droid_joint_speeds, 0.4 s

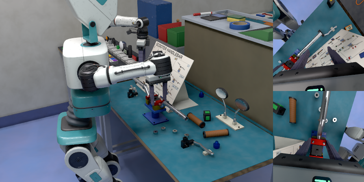R joints 99 11 -103 97 -83 78 -21, 407 8 126, 0 0 -100, -97 -26 0, 65. L joints 124 63 -110 116 -72 97 30, 376 302 248, -4 5 -100, 35 93 3, 81. Torso joints 337. Base. Camera 40 -1574 930, 14 90 -41, 98 -17 -5

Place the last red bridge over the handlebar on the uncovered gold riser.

[0.01, 0.00, 0.00, 0.00, 0.01, 0.01, 0.00, 0.37, 0.00, 0.00, 0.00, 0.00, 0.00, 0.00, 0.00, 0.37, 0.000, 0.000, 0.000, 0.000]
